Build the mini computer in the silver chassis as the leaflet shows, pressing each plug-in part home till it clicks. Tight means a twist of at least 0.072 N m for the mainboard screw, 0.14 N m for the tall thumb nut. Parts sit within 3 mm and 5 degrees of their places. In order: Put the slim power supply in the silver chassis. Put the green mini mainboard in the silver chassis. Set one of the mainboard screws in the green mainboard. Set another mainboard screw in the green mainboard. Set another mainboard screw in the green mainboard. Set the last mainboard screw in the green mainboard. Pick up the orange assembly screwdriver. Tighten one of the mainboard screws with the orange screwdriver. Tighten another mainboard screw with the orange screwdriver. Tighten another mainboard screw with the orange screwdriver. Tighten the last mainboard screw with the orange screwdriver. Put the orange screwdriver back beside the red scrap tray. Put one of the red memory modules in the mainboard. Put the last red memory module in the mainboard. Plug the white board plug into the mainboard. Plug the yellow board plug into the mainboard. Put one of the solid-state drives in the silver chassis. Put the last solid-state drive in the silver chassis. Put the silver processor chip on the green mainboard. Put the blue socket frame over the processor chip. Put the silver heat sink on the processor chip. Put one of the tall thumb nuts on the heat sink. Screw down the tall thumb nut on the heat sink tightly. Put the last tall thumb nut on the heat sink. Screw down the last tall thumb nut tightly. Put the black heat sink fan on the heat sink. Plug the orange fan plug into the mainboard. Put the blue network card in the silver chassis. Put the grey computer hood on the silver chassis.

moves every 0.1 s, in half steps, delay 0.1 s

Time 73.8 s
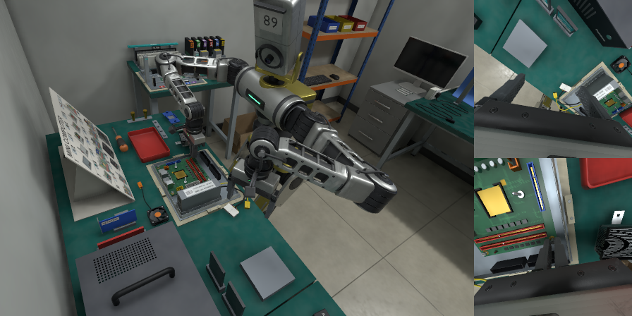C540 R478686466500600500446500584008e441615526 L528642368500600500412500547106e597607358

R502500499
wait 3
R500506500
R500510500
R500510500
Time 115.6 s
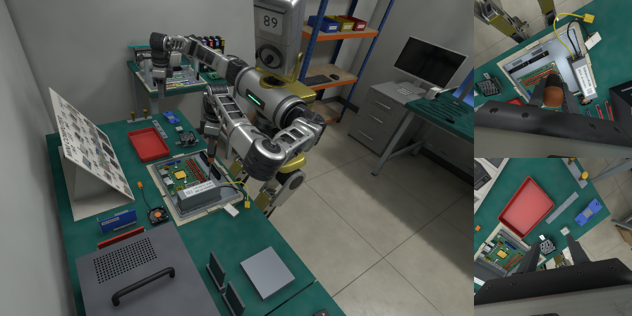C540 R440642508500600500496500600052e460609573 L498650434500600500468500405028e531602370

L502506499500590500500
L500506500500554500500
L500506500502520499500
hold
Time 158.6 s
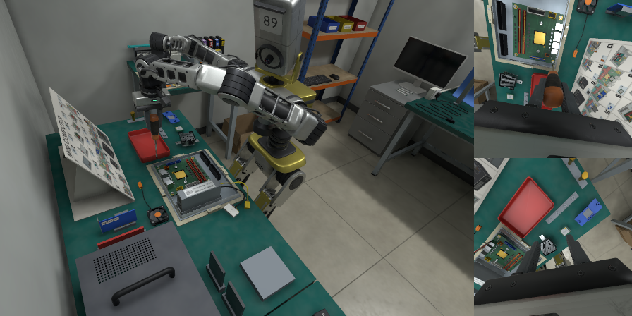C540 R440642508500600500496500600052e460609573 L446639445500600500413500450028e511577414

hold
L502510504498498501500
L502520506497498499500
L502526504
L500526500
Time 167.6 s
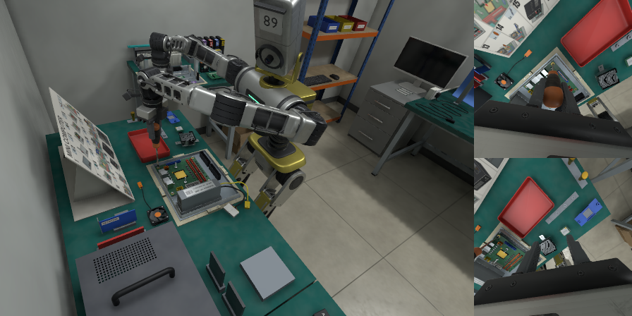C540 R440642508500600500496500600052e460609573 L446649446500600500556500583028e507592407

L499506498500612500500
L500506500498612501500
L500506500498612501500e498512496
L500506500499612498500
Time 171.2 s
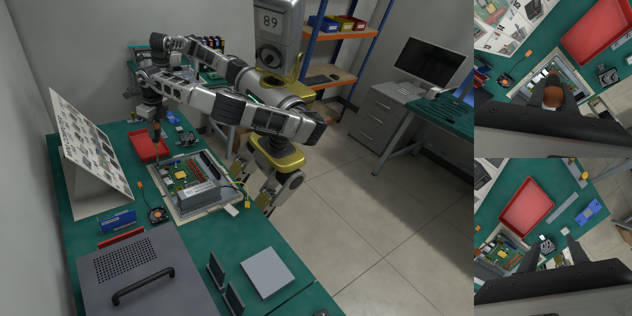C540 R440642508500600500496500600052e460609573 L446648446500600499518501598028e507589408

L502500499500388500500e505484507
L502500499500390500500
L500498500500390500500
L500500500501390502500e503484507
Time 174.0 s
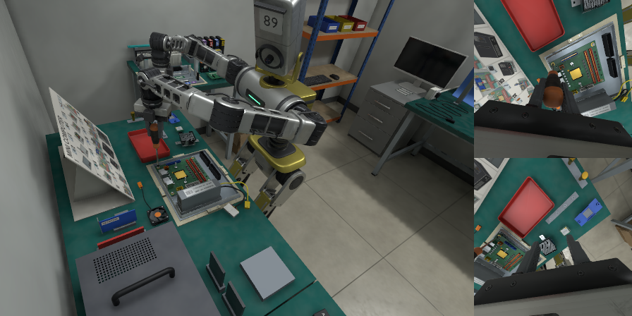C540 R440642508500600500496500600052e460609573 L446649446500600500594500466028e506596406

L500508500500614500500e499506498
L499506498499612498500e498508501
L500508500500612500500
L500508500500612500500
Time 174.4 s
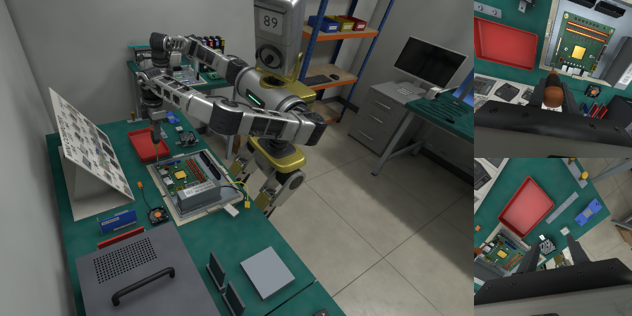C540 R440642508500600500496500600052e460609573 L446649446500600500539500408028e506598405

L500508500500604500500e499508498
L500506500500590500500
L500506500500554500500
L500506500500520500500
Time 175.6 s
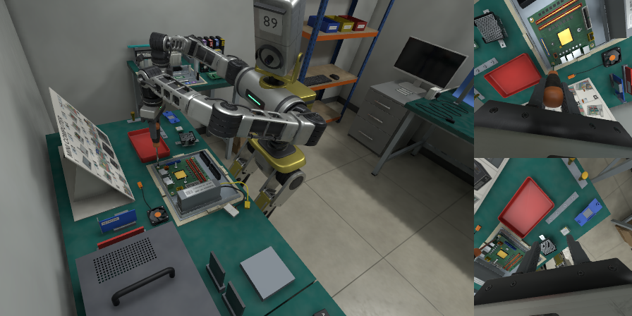C540 R440642508500600500496500600052e460609573 L446648446500600500505500400028e506597405

L500500500500390500500
L500500500500388500500e503488501
L500500500500388500500
L500500500498390501500
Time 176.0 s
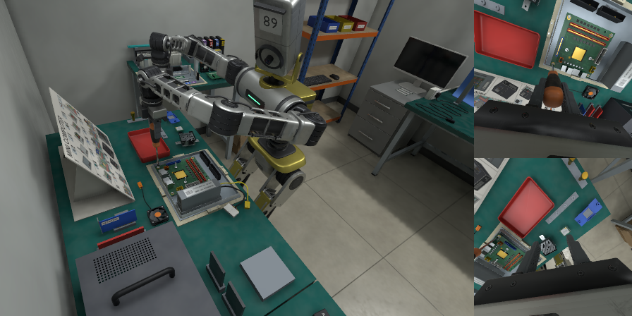C540 R440642508500600500496500600052e460609573 L446648446500600500577500436028e506595406

L500500500498390501500e502490504
L500500500500388500500
L500500500500388500500e503490503
L499500498501388502500
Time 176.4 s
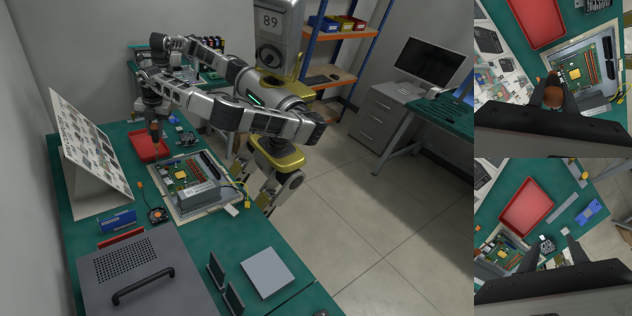C540 R440642508500600500496500600052e460609573 L446648446500600499599500514028e506594407

L499498498501388502500e503484503
L499498498500390500500
L500500500500390500500
L500500500500388500500e502486506
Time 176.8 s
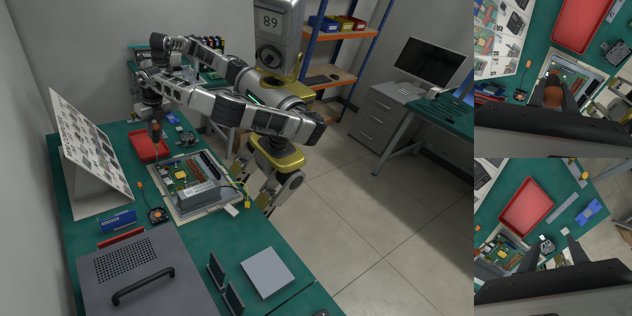C540 R440642508500600500496500600052e460609573 L446648446500600499557501582028e507591407

L502500499500388500500
L500498500501388502500
L500500500501390502500e505482507
L500500500500390500500
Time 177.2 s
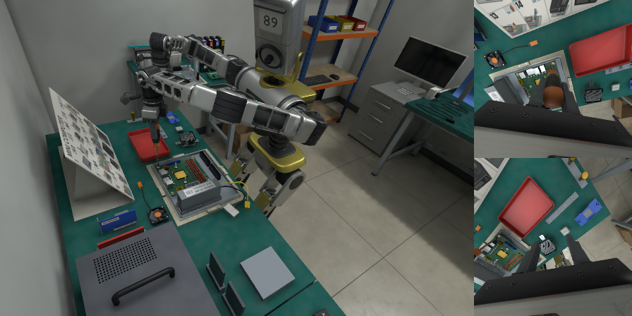C540 R440642508500600500496500600052e460609573 L446648446500600499477500597028e508588408

L501498502500388500500
L500498500501390502500e505482507
L502500499501402502500
L503500501500418500500
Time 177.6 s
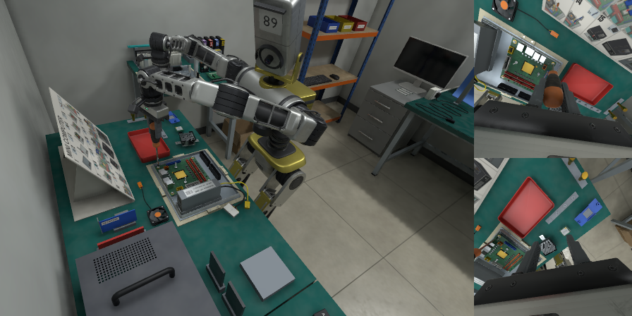C540 R440642508500600500496500600052e460609573 L446648445500600499413500550028e509584410

L500502500500452500500
L500504500500482500500
L500508500
L500510500500506500500
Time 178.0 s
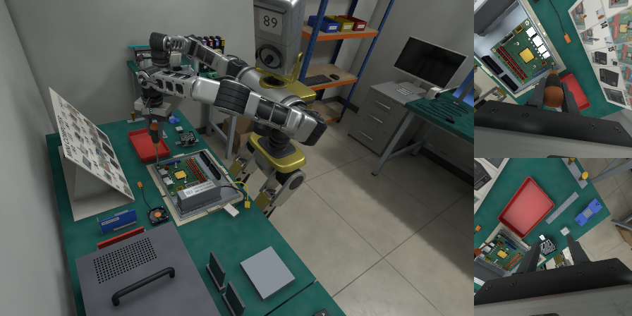C540 R440642508500600500496500600052e460609573 L446649446500600499402500521028e509584410

L500508500500538500500
L500506500500572500500e498510494
L499506498499596498500
L499506498499608498500
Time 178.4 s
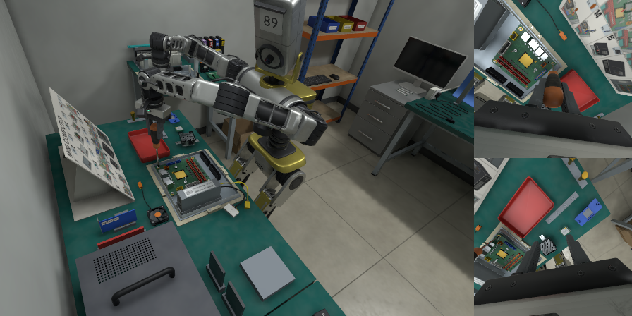C540 R440642508500600500496500600052e460609573 L446649446500600500416500554028e508586409

L499506498499612498500e497516493
L500506500499614498500
L500506500499614498500
L499506498499612498500e498514494
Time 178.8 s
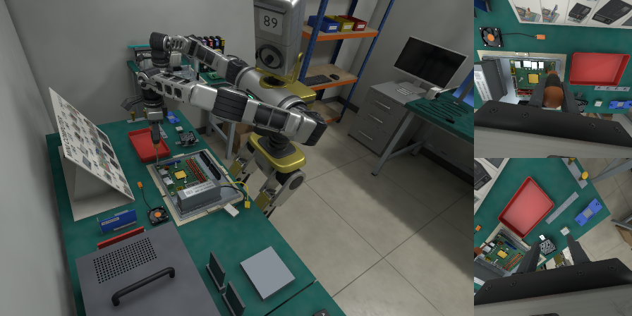C540 R440642508500600500496500600052e460609573 L446649446500600499483501599028e507590408

L499506498500612500500
L500506500500614500500
L500506500499614498500e497512499
L500506500499614498500
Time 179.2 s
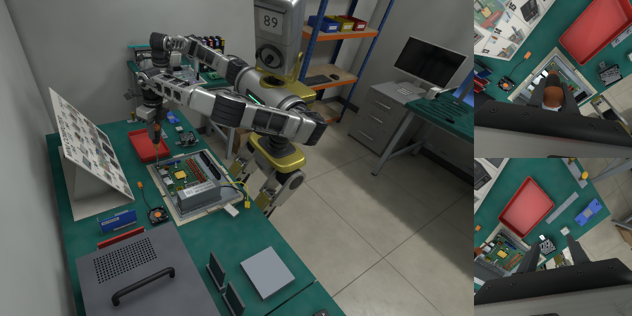C540 R440642508500600500496500600052e460609573 L446649446500600500561500579028e507592407

L500506500500614500500
L501506497500612500500e499514492
L499506498500612500500
L500506500497614499500e498508501
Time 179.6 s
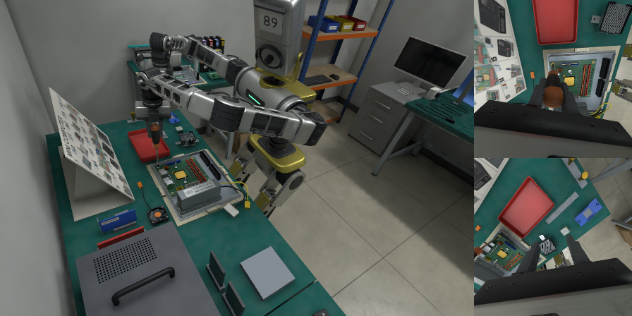C540 R440642508500600500496500600052e460609573 L446649446500600500600500508028e506595406

L500506500498614501500
L500508500500614500500
L499506498500614500500e498512496
L500506500500614500500
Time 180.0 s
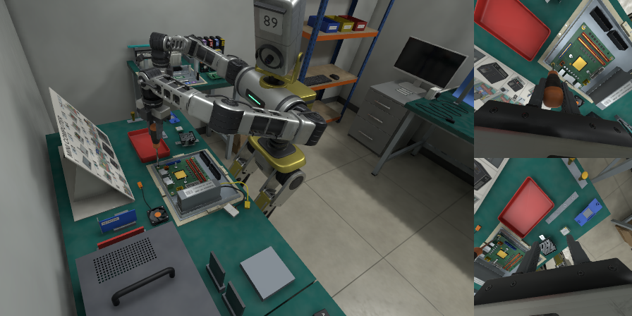C540 R440642508500600500496500600052e460609573 L446649446500600500573500431028e506597406

L500506500500612500500
L500508500500612500500e497508499
L499508498500604500500e499504498
L500506500500590500500e499504498
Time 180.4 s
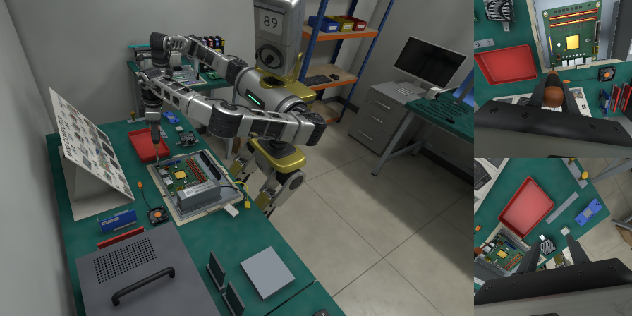C540 R440642508500600500496500600052e460609573 L446649446500600500499500400028e506598405

L500506500500554500500
L500506500500520500500
hold
hold
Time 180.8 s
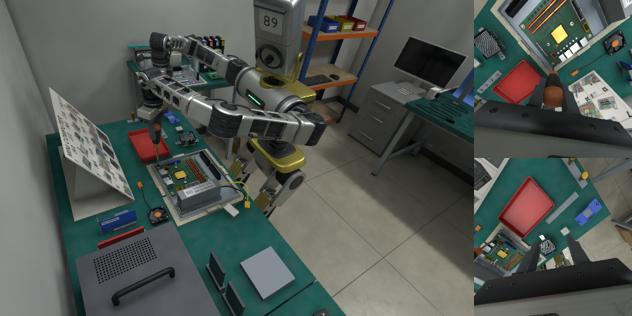C540 R440642508500600500496500600052e460609573 L447649446500600500467500406028e506598405

L500498500500496500500
L500492500500484500500
L500490500500458500500
L500494500500432500500
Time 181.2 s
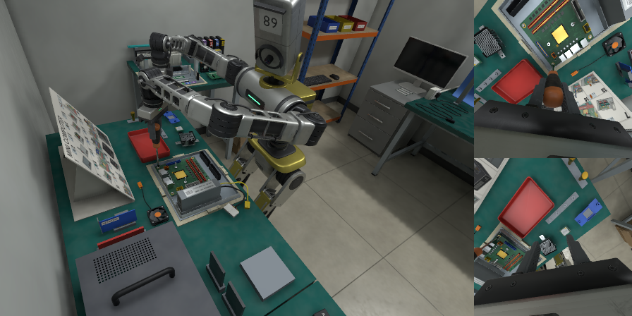C540 R440642508500600500496500600052e460609573 L446649446500600500476500403028e506598405

L498498501500410500500
L498500501500396500500e502490504
L500500500500390500500
L500500500500388500500
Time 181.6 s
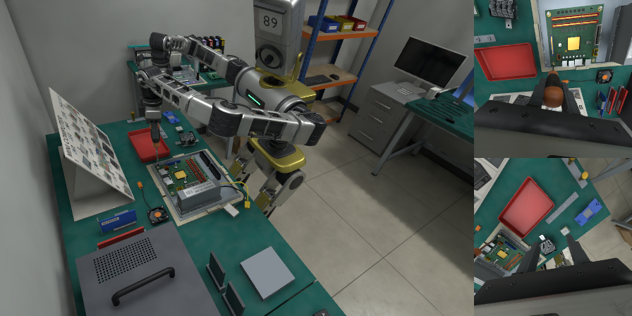C540 R440642508500600500496500600052e460609573 L446648446500600500544500410028e506596406

L500500500500388500500e502488504
L500500500500390500500
L500498500498390501500
L499500498500388500500e502488504
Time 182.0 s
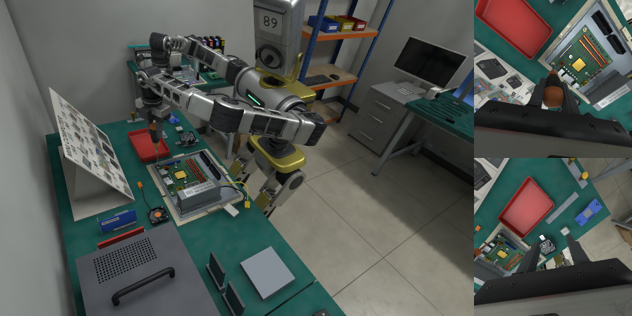C540 R440642508500600500496500600052e460609573 L446648446500600500596500472028e506595406

L499500498500388500500
L500498500500388500500
L500500500500388500500e502488504
L500500500501388502500
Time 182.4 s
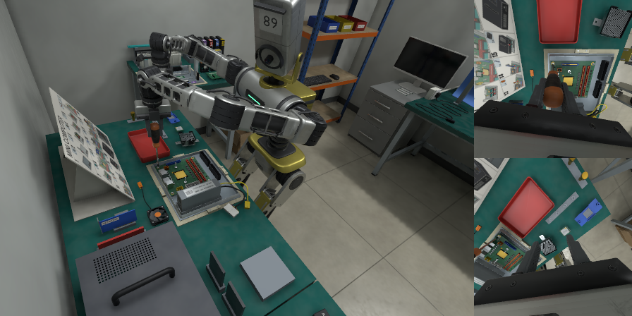C540 R440642508500600500496500600052e460609573 L446648446500600500585500553028e507592407

L500500500499390503500
L500500500500390500500e503486507
L500500500500388500500
L500498500500388500500
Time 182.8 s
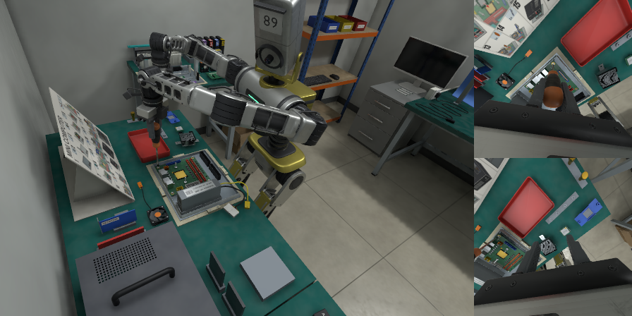C540 R440642508500600500496500600052e460609573 L446648446500600499518501598028e507589408

L502498499500390500500e504484505
L501500497500390500500
L500500500501388502500
L501500502501390502500e506482508
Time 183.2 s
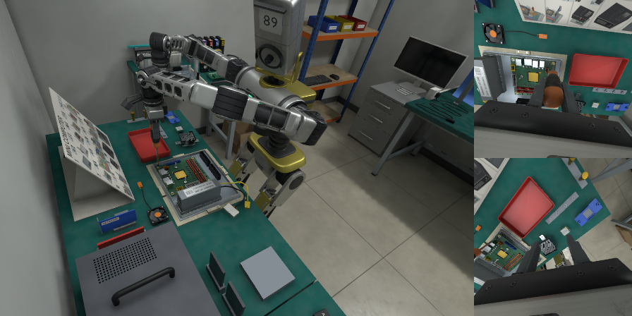C540 R440642508500600500496500600052e460609573 L446648445500600499440501580028e508587409

L500498500500402500500
L501498502500418500500
L500502500500450500500
L500504500
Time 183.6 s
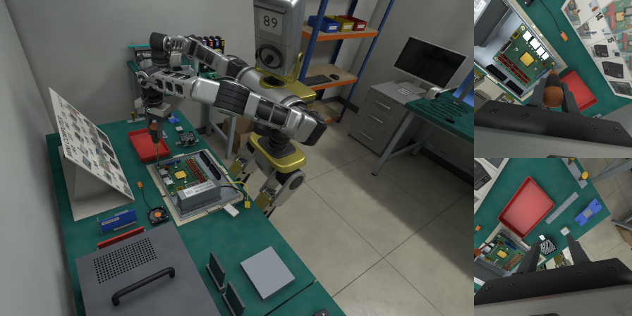C540 R440642508500600500496500600052e460609573 L446648446500600499403500525028e509584411

L500508500
L500512500500506500500
L502508499500536500500e498504496
L502506499500572500500e498508494
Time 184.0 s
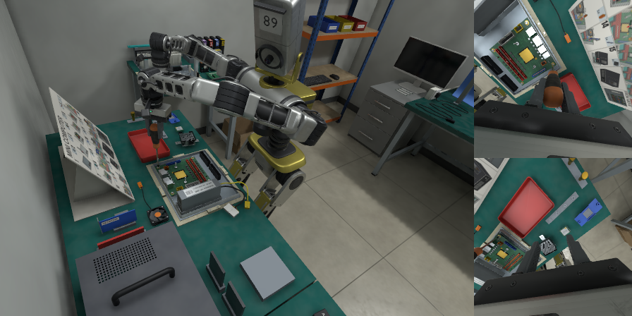C540 R440642508500600500496500600052e460609573 L446649446500600499403500526028e508585410

L499506498499596498500
L499506498499608498500
L499506498499612498500e497516493
L500506500500614500500
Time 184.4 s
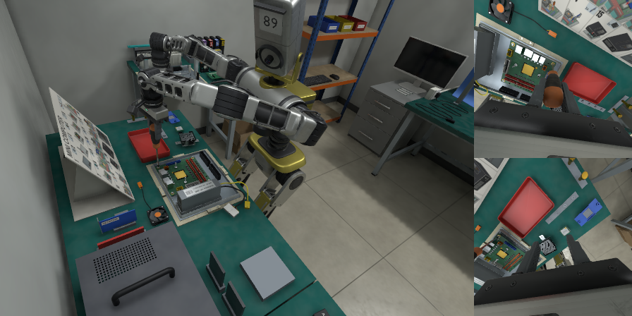C540 R440642508500600500496500600052e460609573 L446649446500600500444500583028e508588409

L500506500500614500500
L500506500499614498500e495514498
L499506498499612498500
L500506500499612498500
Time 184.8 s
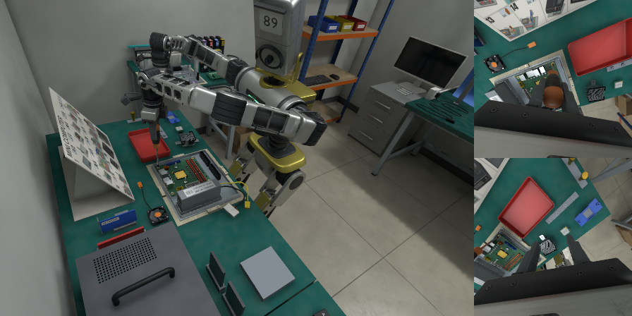C540 R440642508500600500496500600052e460609573 L446650446500600500524500597028e507591407

L500506500500614500500e498514494
L500506500500614500500
L500506500500614500500
L499506498499614498500e500512496
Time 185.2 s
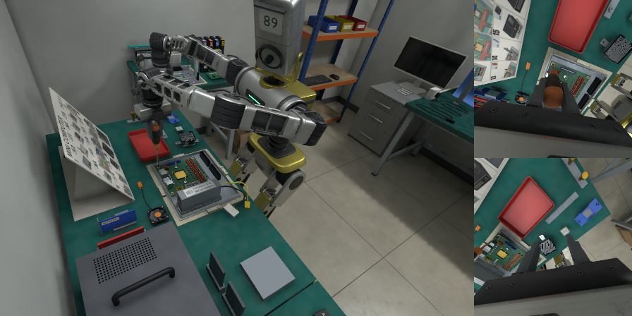C540 R440642508500600500496500600052e460609573 L446650446500600500588500547028e506594406

L499506498500612500500
L500506500500612500500
L500506500498614501500e500510496
L500508500498614501500
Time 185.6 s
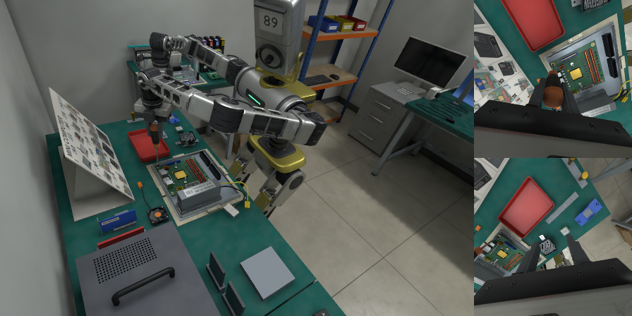C540 R440642508500600500496500600052e460609573 L446650446500600500594500467028e506596406

L499506498500614500500
L499506498500614500500e498510496
L499506498500612500500
L500508500500610500500
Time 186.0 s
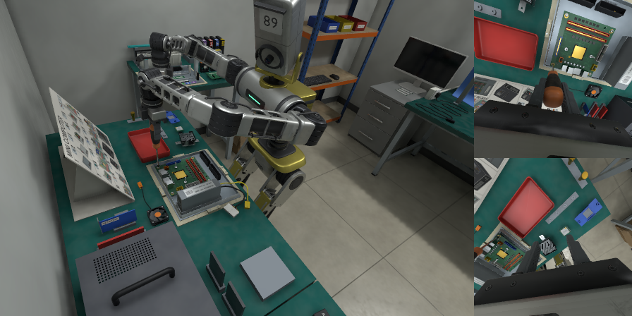C540 R440642508500600500496500600052e460609573 L446650446500600500538500408028e506598405

L500506500500604500500e499506498
L500506500500590500500
L500506500500556500500
hold
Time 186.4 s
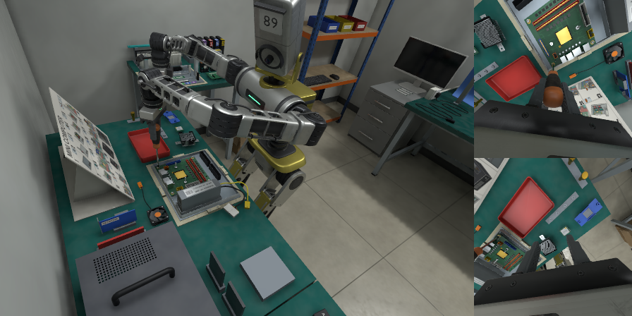C540 R440642508500600500496500600052e460609573 L446650446500600500471500404028e506599405

hold
hold
L500498500500496500500
L500492500500486500500
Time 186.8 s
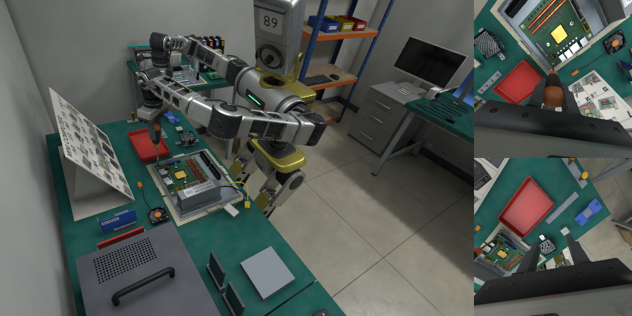C540 R440642508500600500496500600052e460609573 L446650446500600500468500405028e506599405

L500490500500468500500
L500494500500448500500
L500500500500424500500e501492502
L498500501500406500500
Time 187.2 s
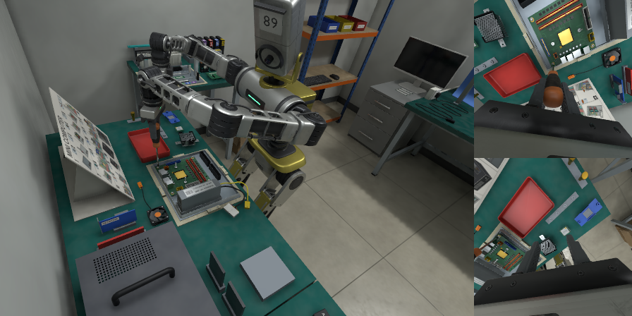C540 R440642508500600500496500600052e460609573 L446649446500600500506500400028e506598405

L500498500498396501500e502488504
L500500500500394500500
L500500500501394502500e499490503
L500500500500394500500
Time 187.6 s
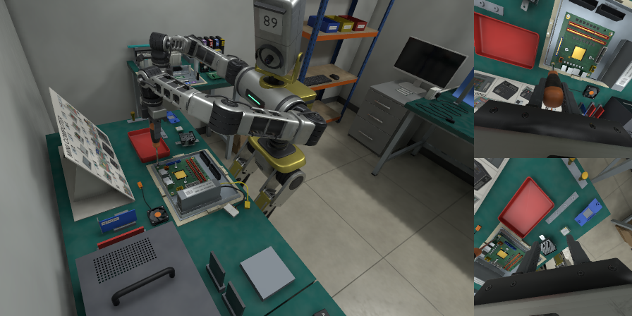C540 R440642508500600500496500600052e460609573 L446649446500600500575500434028e506596406

L500498500500394500500
L500500500500394500500e502488504
L500500500500394500500
L500500500500396500500
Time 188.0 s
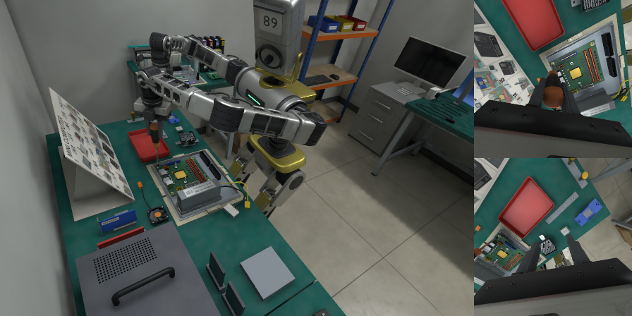C540 R440642508500600500496500600052e460609573 L446648446500600500600500507028e506594406

L499500498500396500500e502488504
L499500498500394500500
L500498500500394500500
L500498500500398500500e502486506
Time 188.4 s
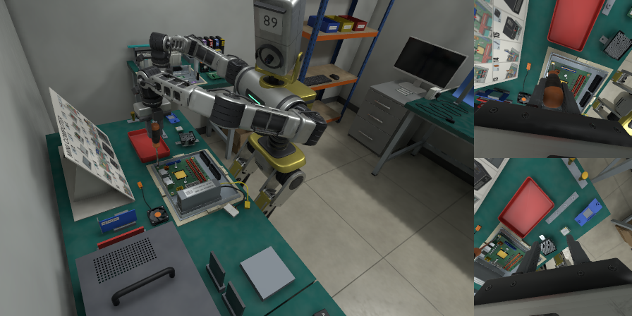C540 R440642508500600500496500600052e460609573 L446649446500600500566500575028e507592407

L500498500500414500500
L500500500498434501500
L500502500500464500500
L500504500500488500500
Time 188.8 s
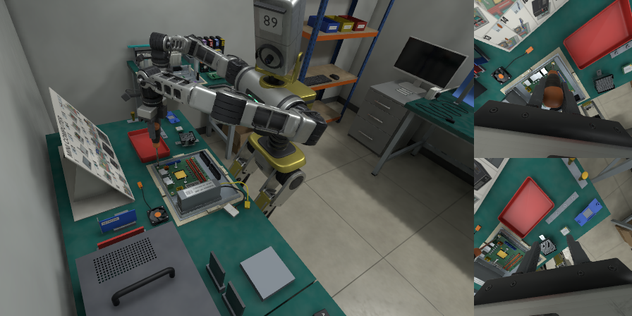C540 R440642508500600500496500600052e460609573 L446649446500600499522500597028e507590408

L500508500
L500512500500504500500
L501510497500524500500
L501506497500548500500
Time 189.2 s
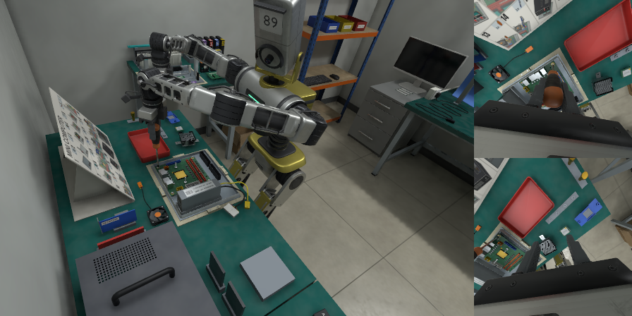C540 R440642508500600500496500600052e460609573 L446650446500600500528500596028e507591407

L500506500500576500500e498510496
L500506500497594499500
L500506500497602499500e496510502
L500506500500606500500
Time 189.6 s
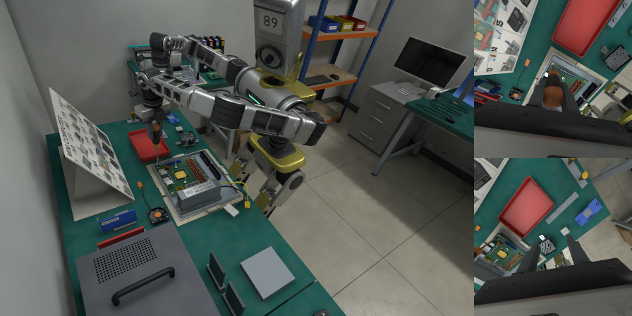C540 R440642508500600500496500600052e460609573 L446650446500600500580500560028e507593407

L499506498500606500500
L500506500500602500500e496510500
L500506500498586501500
L500506500498566501500
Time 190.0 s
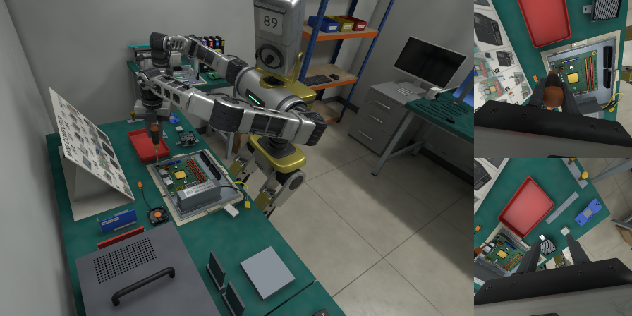C540 R440642508500600500496500600052e460609573 L446650446500600500600500493028e506595406

L499506498500538500500
hold
hold
hold
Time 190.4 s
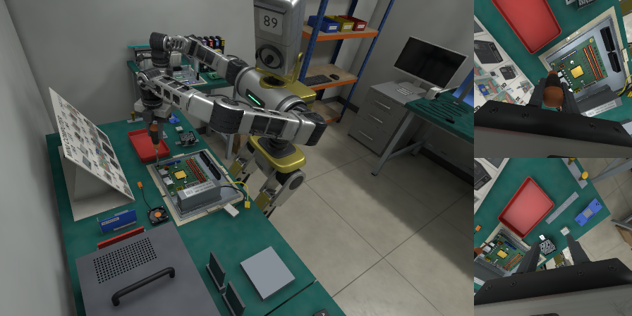C540 R440642508500600500496500600052e460609573 L446650446500600500598500478028e506596406

L500504500498494501500
L500500500498488501500
L500494500
L499486498500492500500
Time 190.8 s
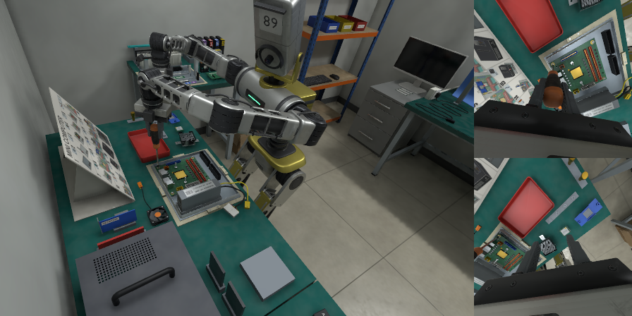C540 R440642508500600500496500600052e460609573 L446649446500600500599500483028e506595406

L499468498498466501500e504474509
L502458504500434500500e507468510
L514456512500410500500e509468505
L530464520500396500500e514460498
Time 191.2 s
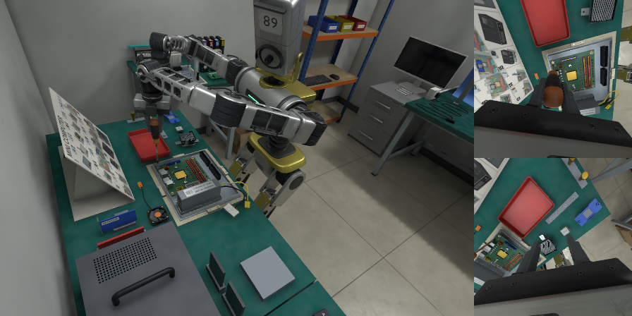C540 R440642508500600500496500600052e460609573 L447642447500600499596500526028e508590407

L551480532500392500500e523452492
L567494543500392500500e525454492
L575500548500394500500e524456494
L578500549502394499500e524452500
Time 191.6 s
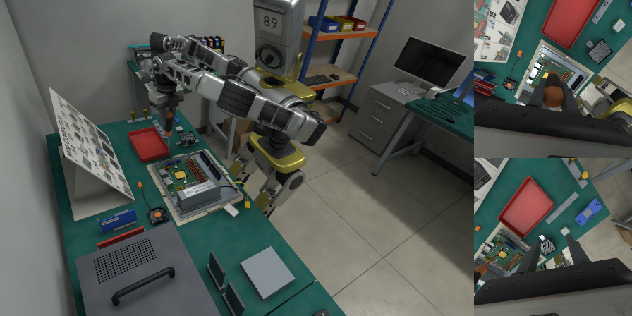C540 R440642508500600500496500600052e460609573 L460639455500600499548501588028e513579406

L575500548502392499500e526450510
L570500546500390500500e528450519
L554500535500398500500e525456522
L536498524500412500500e521464519
